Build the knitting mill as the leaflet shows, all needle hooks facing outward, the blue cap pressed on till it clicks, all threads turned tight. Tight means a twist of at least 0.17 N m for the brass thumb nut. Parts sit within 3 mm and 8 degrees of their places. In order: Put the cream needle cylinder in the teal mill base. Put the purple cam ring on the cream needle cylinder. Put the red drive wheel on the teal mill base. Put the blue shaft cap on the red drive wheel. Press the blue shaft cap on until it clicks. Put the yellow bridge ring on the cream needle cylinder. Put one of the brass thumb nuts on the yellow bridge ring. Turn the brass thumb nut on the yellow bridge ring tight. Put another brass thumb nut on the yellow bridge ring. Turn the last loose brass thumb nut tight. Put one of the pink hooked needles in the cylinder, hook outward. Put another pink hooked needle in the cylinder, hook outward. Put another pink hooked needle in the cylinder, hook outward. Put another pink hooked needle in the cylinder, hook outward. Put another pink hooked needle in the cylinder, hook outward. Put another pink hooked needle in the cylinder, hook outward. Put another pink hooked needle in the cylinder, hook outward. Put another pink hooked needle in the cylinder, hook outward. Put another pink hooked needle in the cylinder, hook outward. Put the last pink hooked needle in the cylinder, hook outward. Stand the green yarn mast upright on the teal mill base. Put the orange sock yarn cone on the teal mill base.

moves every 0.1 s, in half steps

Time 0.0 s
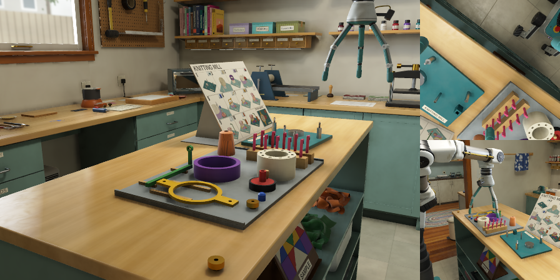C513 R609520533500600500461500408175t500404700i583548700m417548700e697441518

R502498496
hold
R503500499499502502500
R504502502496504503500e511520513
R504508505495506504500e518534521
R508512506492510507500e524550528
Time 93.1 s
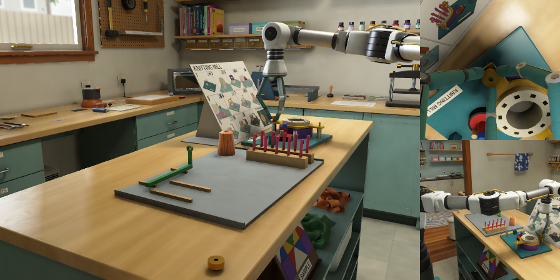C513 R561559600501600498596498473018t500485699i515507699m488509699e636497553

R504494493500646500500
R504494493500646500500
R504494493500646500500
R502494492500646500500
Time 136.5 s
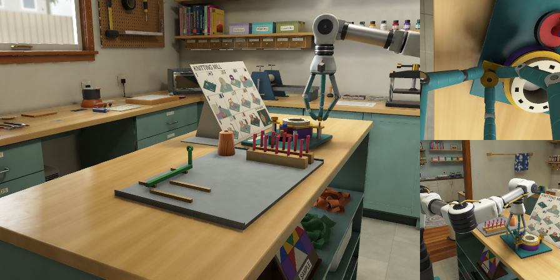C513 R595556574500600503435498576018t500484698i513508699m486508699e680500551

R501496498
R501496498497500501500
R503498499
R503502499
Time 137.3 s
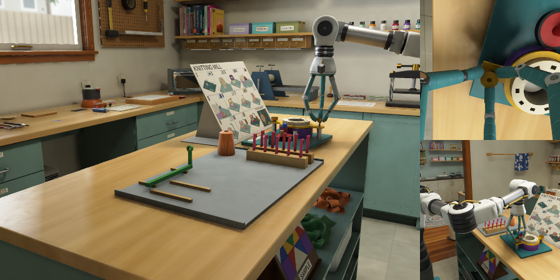C513 R595557574500600502435498576018t500484698i513508699m486508699e681500551

R502506496
R502506496
R502506496
R502508496
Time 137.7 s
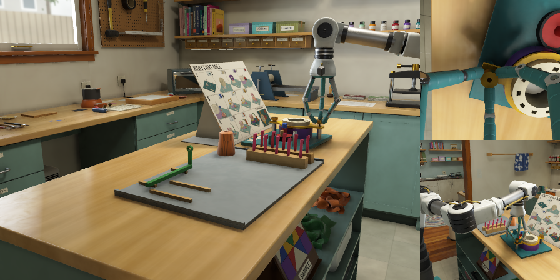C513 R596559574500600502435499576018t500484698i512508699m486508699e681500550

hold
R501502498t499512496i482491493m523487489
hold
hold
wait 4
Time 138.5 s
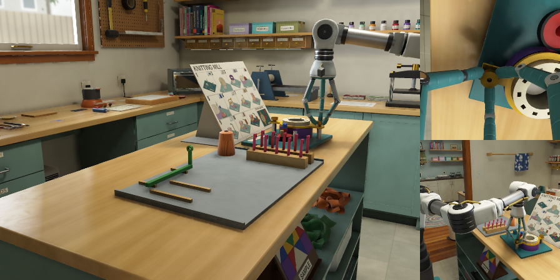C513 R596559574500600502435499576018t500484698i513508699m486508699e681501550

R502498496500544500500
R502498496500588500500
R501498498500624500500
R501498498500634500500
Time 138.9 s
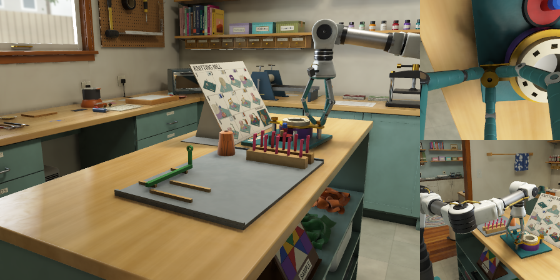C513 R596559574500600502467499594018t500485698i513507699m487509699e681501551

R500498496500638500500
R500498496500640500500
R500498496500640500500
R502498496500640500500t499512497i481493493m521486490
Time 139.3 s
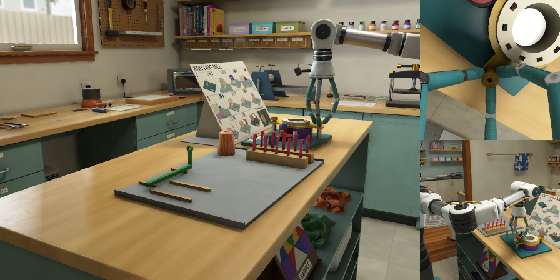C513 R596559574501600501543499590018t500485698i514507699m487509699e680501551

R502498496500640500500
R502498496501640498500
R502498496501640498500
R500498496500640500500
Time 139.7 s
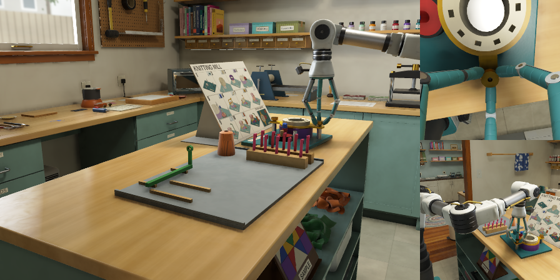C513 R596559574502600499597498524018t500485699i514507699m487509698e679501551

R500498496500640500500t499512496i480494493m521485490
R502498496500640500500
R500498496500638500500
R500498496500638500500
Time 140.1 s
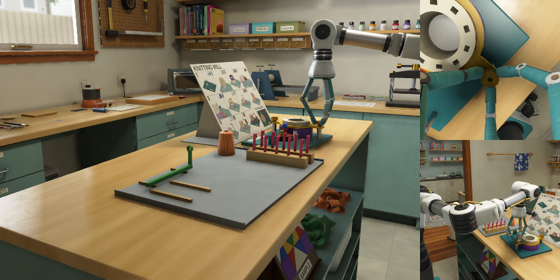C513 R596559574501600498586498448018t500485699i514508699m487509698e680501551

R500498496500640500500
R500498496500640500500
R500498496500640500500t499513496i481491493m521483490
R500498496500640500500
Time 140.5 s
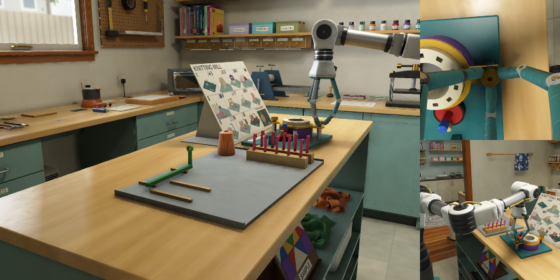C513 R596560574499600498524498403018t500484699i513509699m488508698e681501551

R500498496500640500500
R502498496500640500500t499514496m519485491
R502498496500640500500
R502498496500640500500
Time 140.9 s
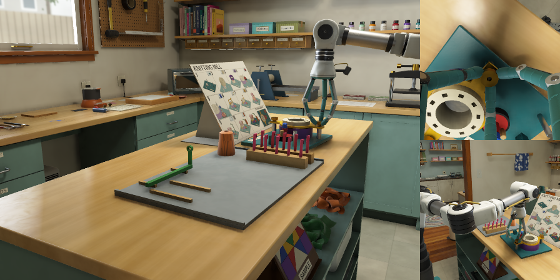C513 R596560574498600499448499415018t500484699i512509699m488508698e682501550

R502498496500640500500t499514495i482490493m519485491
R502498496500638500500
R502498496500638500500
R502498496500632500500
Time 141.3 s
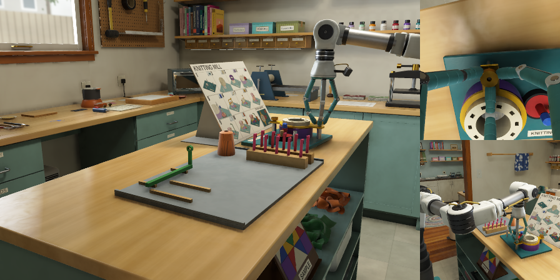C513 R596560574498600501403499476018t500484699i512509699m488508698e682501550

R502498496500596500500
R502498496500554500500t499514496i483489493
hold
hold
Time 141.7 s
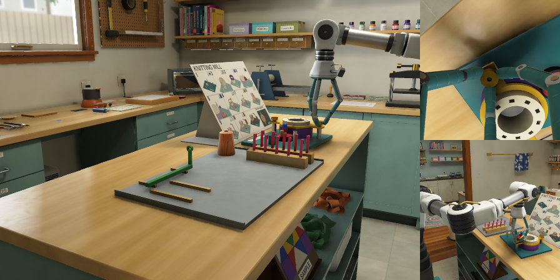C513 R596560574499600501400499509018t500484699i512509699m488508698e682501550

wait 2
Rt500507498i492494497m510492496
R504498497500492500500t500501500i500500501m500500501
R504496497500454500500t500499500i501501500m499500500
R504498497500410500500t500498500i501501500m499500500
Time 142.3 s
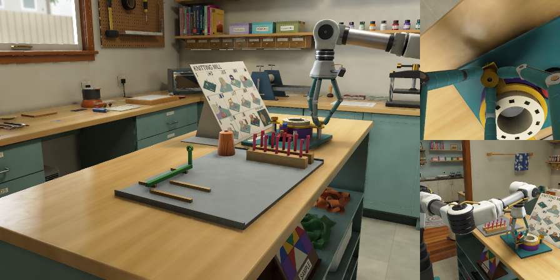C513 R596559574499600501400499504021t500483699i513510700m486509699e682501550

R501498498500374500500t500497500i501500499m499500499
R501498498500360500500t500497500i502500499m499501499
R499496497499356502500t500499500
R499496497499354502500i501500500m500501500
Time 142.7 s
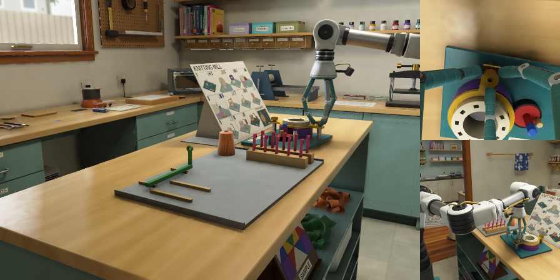C513 R596560574499600500423499436026t500480699i515511698m484510698e682501550

R501496498499354502500i502500500m499501500
R501496498502354501500t500499501i502500501m498501501
R502498496502354501500i503500501
R500498496502354501500
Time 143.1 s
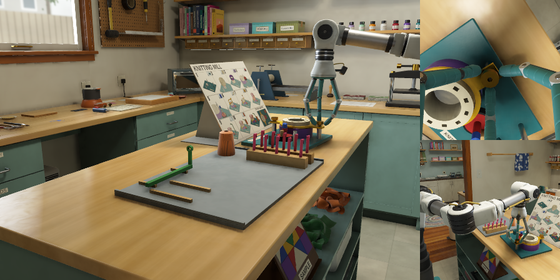C513 R596560574499600498485498401028t500479699i517511699m483511699e681501550

R499498497500354500500t500499500m499500500
R499496497500354500500
R499496497500354500500
R502496496500354500500
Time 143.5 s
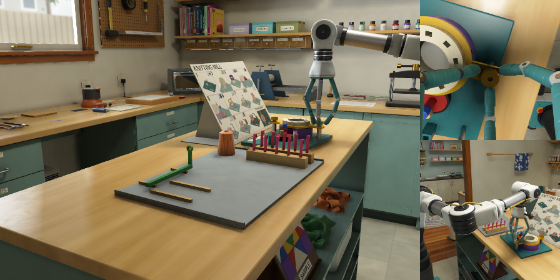C513 R596560574501600498570498428030t500478700i519511699m482511699e680502551

R502496496500354500500
R501496498500354500500
R499498497502354501500
R500498496500354500500
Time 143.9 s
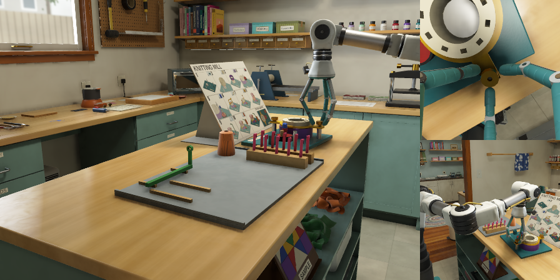C513 R596559574502600499600498502030t500478700i519511699m481511699e679502551

R500498496500354500500
R502496496500354500500
R502496496500354500500
R502496496500354500500
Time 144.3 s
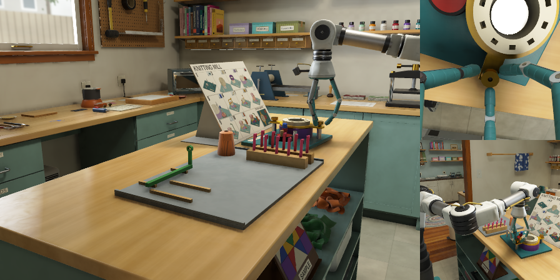C513 R596560574502600500573498568030t500478700i519511699m481511699e679502551

R502496496500354500500
R501498498500356500500
R502498496500356500500
R502498496500354500500
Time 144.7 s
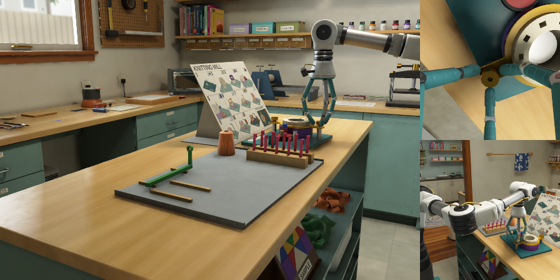C513 R596560574501600502491498600030t500478700i519511699m481511699e680502551

R502496496500354500500
R501496498500362500500
R501496498500400500500
R500498496500444500500
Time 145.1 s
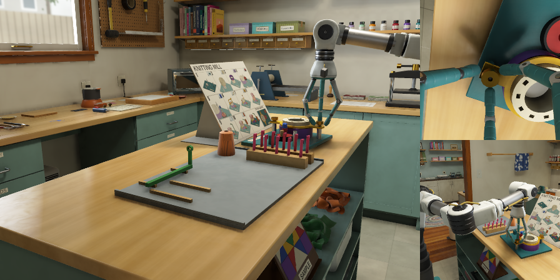C513 R596560574500600502429498570030t500478700i519511699m481511699e682502550

hold
Rt500503500i498499500m502499500
R501496498t500505500i496498500m504498500
Rt500505500
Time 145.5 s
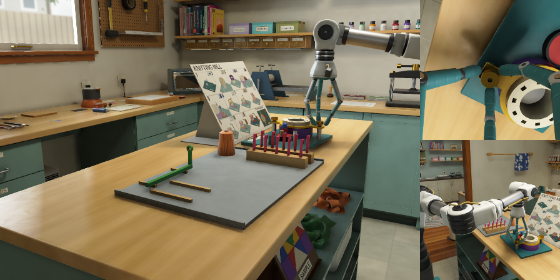C513 R596560574499600502419498558026t500481700i517510699m483510699e682501550

Rt500505500i496498500m504498500
Rt500501500i496497500m504498500
Ri499500500m500500501
Rt500508497i492496497m507496497
Rt500515495i485492494m515491494
Rt500514495
Ri486492494
Ri485491494
Rt500514495i483490493m516490493
Rt500516495i481489492m518489492
Rt500517494i480489491m520489491
hold
R499496497500524500500i480489492
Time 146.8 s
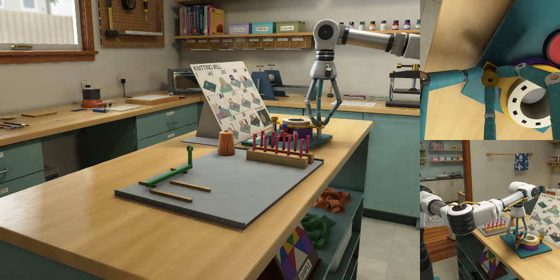C513 R596560574499600502419498558018t500484699i514508699m487508699e682501550

R499496497500568500500
R499496497500610500500
R499496497500634500500i479491492m519487492
R499496497500642500500
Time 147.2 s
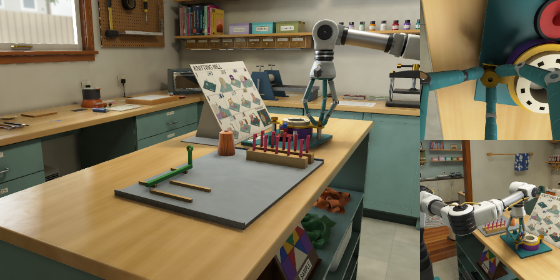C513 R596560574500600502446498584018t500485699i514506699m488509699e681502551

R501496498500646500500
R501496498500646500500i478492492m518486492
R501496498500646500500
R501496498500646500500t500513496i481494493m515487493
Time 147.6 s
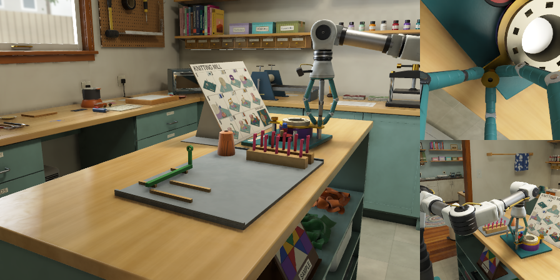C513 R596560574502600501524499597018t500485699i514507699m487509699e680503551

R501496498500646500500t500511497i484496495m512489495
R502496496501646498500
R502496496501646498500i485495495
R502496496501646498500
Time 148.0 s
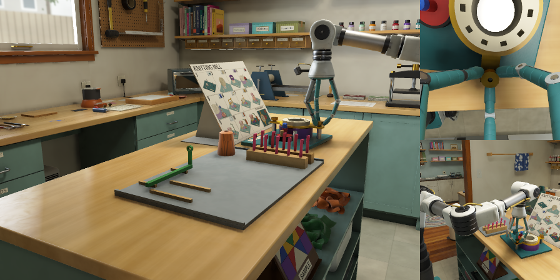C513 R596560574502600499592498539019t500484699i514508699m486508699e679503551

R502496496502646501500t500512496i484494494m514489493
R502496496502646501500t500514495i482493493m517488492
R503496495500646500500t500516495i480492493m519487492
R502496496500646500500t500511497i485495495m513490495
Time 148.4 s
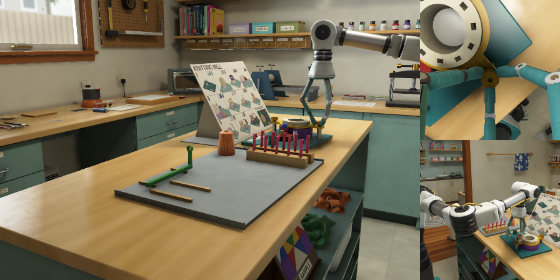C513 R596560574501600498591499459018t500485699i514507699m486508699e680503551

R502496496500646500500t500512496i484495494m514489494
R503496495500646500500t500514496i481493494m516488493
R503496495500646500500t500512496i484495494m514489494
R502496496500646500500
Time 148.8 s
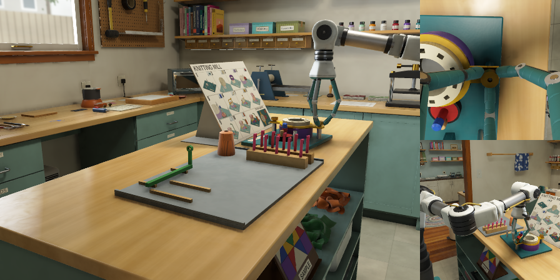C513 R596560574500600498541498409018t500484699i513507699m486508699e681502550

R500496496500646500500t500514496i482494494m517488493
R500496496500646500500t500515495i481493493m518488492
R500496496500646500500
R500496496500646500500
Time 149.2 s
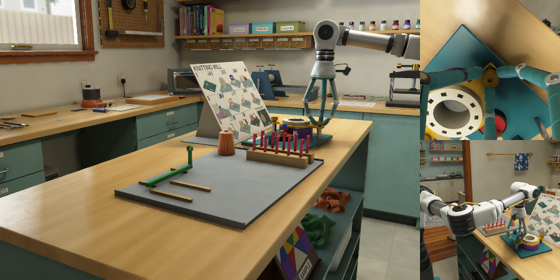C513 R596560574498600499452498412018t500484699i513508699m486508699e682502550

R500496496500646500500
R500496496500646500500
R500496496500646500500
R499496497500622500500
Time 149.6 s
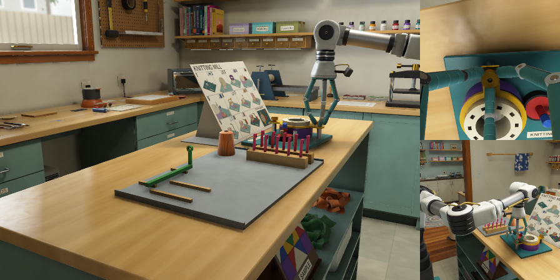C513 R596560574498600500406499465018t500485699i513508699m486508699e682502550

R499496497500578500500
hold
hold
hold
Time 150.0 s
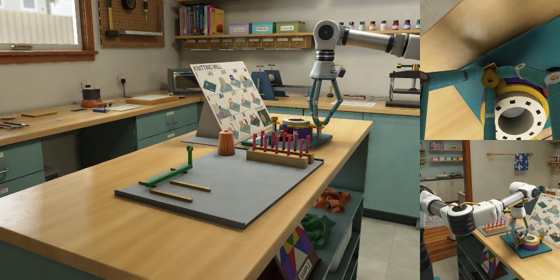C513 R596560574499600501400499509018t500485699i513508699m486508699e682502550

Rt500516495i479492492m521487491
Rt500512496i484494494m516490493
R501494498t500504499i495498498m505497498
R501494498500492500500t500499500i501500500m499500500
R500494500500454500500t500499500i501501500m499500500
R501494498500410500500t500498500i501501500m498501500
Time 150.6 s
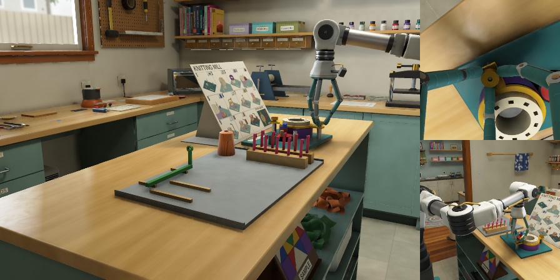C513 R596560574499600501400499497022t500482699i515509699m485508699e682502550

R501496498500376500500t500498500i501501500m498501500
R501496498500360500500t500497500i502501500m497502500
R501498498500356500500m498501500
R501498498500354500500
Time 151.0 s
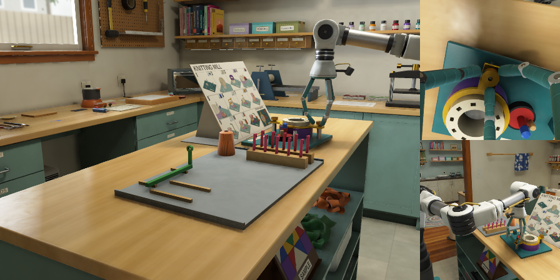C513 R596559574498600499423499436028t500479699i517510699m482510699e681502550

R501498498500354500500i501501500
R501496498499354502500i501501500m500501500
R500496496499354502500t500499500i501501500
R500496496500354500500i501500500m499501500
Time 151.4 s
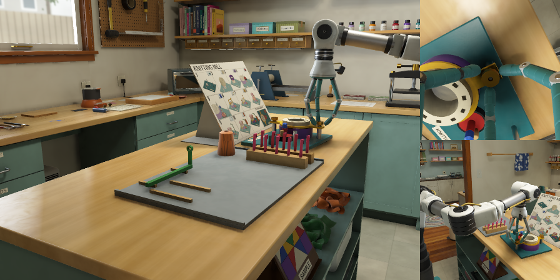C513 R596559574499600498505498400030t500478699i518511699m482511699e681503551

R500496496502354501500
R501498498502354501500
R501498498500354500500
R502498496500354500500
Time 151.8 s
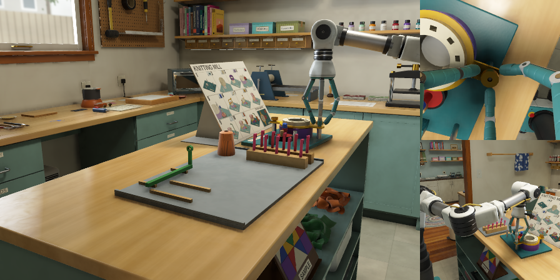C513 R596560574500600498570498429031t500478699i519511699m481511699e680504551

R500496496500354500500
R500496496500354500500
R500496496500354500500
R499498497500356500500
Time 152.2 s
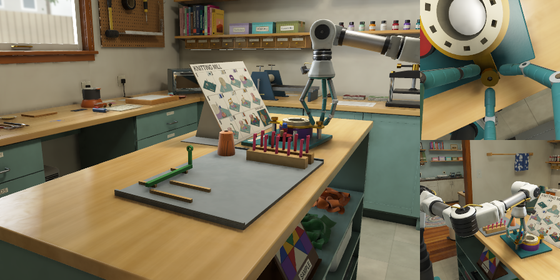C513 R596559574502600499599498513031t500478699i519511699m481511699e679504551

R501498498500356500500
R502496496500354500500
R502496496499354502500
R502496496499354502500
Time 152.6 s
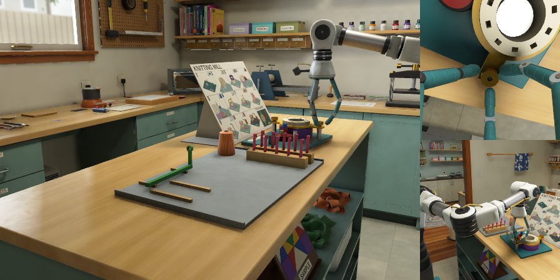C513 R596560574502600501566498575031t500478699i519511699m481511699e679504551

R502496496500354500500
R500496496500354500500
R500496496500354500500
R501498498500354500500
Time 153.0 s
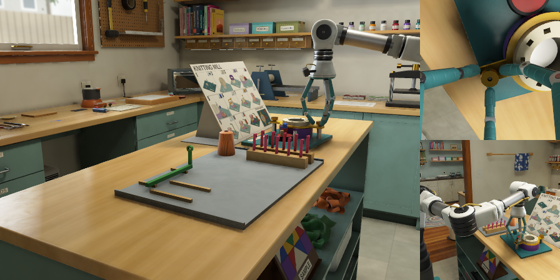C513 R596559574501600502490498600031t500478699i519511699m481511699e680504551

R501498498500354500500
R501496498500362500500
R502496496500400500500
hold
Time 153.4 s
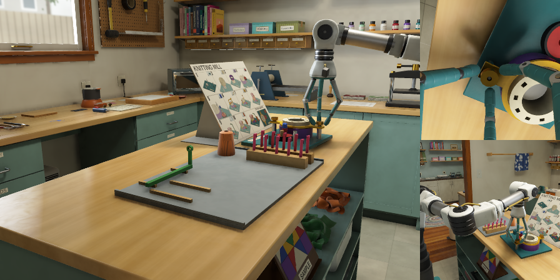C513 R596559574499600502421498562031t500478699i519511699m481511699e681503550

R502498496500480500500
Rt500503500i498499500m502499500
Rt500505500i496498500m504498500
Rt500505500
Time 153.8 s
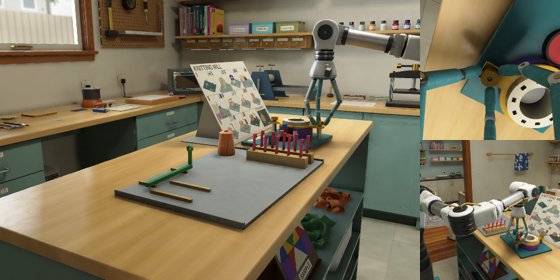C513 R596560574499600502419499558024t500482699i516509699m483510699e681503550

Rt500505500i496498500m504498500
Rt500501500i496498500m504498500
R501496498i500499500
Rt500507498i493496498m506496498
Rt500514495i485492494m514492494
Rt500518493i478488490m520488491
Rt500517494i479488491
Rm519490492
Ri480487491
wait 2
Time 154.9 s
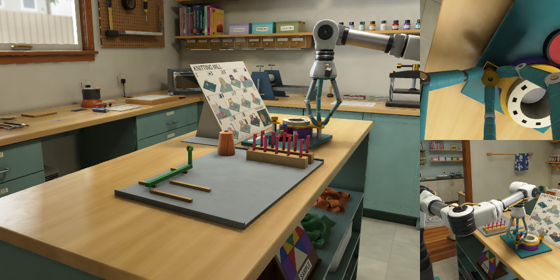C513 R596560574499600502419499558018t500485699i514508699m487507699e681503550

R499496497500546500500
R499496497500592500500
R499496497500630500500
R499496497502642501500
